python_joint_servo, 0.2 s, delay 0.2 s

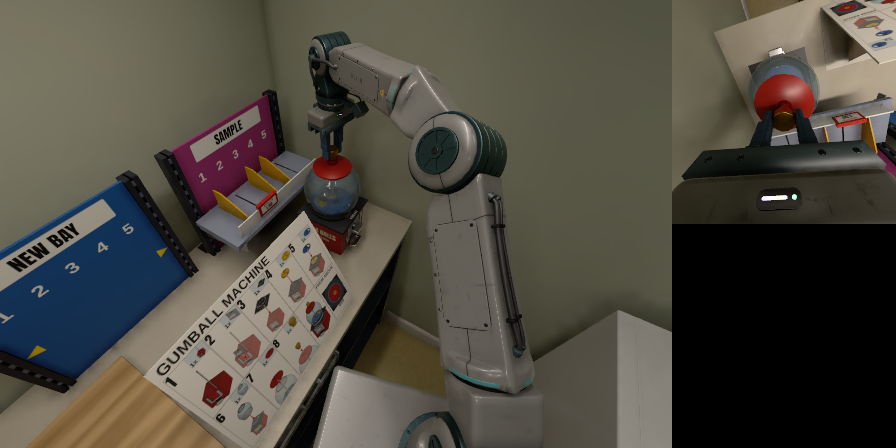R joints -15 49 41 52 150 -87 163, 605 350 326, 1 1 -100, -89 45 0, 30. Torso joints 597. Base. Head 15 49. Camera -1 172 766, 64 18 -75, 27 -96 0
arm.servo_j([-0.270, 0.858, 0.714, 0.907, 2.622, -1.514, 2.849])
arm.gripper.move(0.030)
torso.move(0.597)
base.move(0.000, 0.000, 0.000)
head.move(0.270, 0.851)

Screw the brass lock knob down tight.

arm.servo_j([-0.270, 0.859, 0.714, 0.904, 2.621, -1.517, 2.850])
arm.gripper.move(0.045)
head.move(0.269, 0.851)
